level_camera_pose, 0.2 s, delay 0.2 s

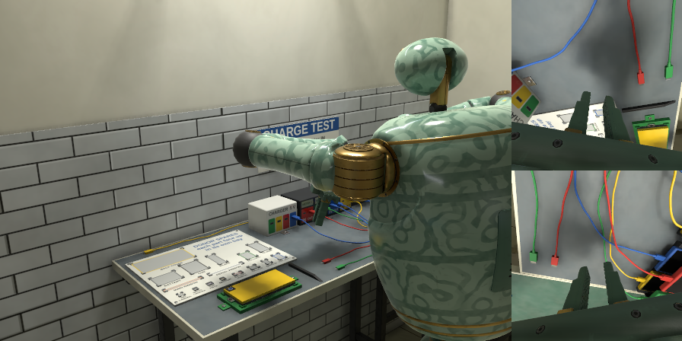R 488 481 1581, 9 96 26, -94 -1 35, 22. L 165 508 1338, -27 96 -2, 12 1 -99, 20. Base. Camera 604, -1 26 97, 100 3 0
R622620645509596526406499535022 L541627585473596498512501401020 B500500500

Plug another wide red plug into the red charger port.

R641622645517596522422500562025 L544628572475596489542500409020
